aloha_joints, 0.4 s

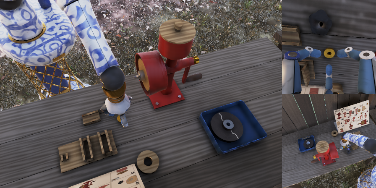R joints -21 59 -20 81 25 44 -49, 600 78 28, 0 0 -100, 75 67 0, 45, tips 0 -31 133, 26 15 133, -26 15 133. Torso joints 581. Base. Camera 917 -89 734, -40 36 -84, 67 74 -1
[-0.367, 1.025, -0.349, 1.417, 0.428, 0.775, -0.863, 0.32, 0.000, -0.031, 0.133, 0.026, 0.015, 0.133, -0.026, 0.015, 0.133, 0.581, 0.000, 0.000, 0.000]

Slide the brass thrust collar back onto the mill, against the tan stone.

[-0.355, 1.080, -0.329, 1.399, 0.436, 0.734, -0.865, 0.30, 0.000, -0.030, 0.133, 0.023, 0.014, 0.133, -0.023, 0.013, 0.133, 0.581, 0.000, 0.000, 0.000]
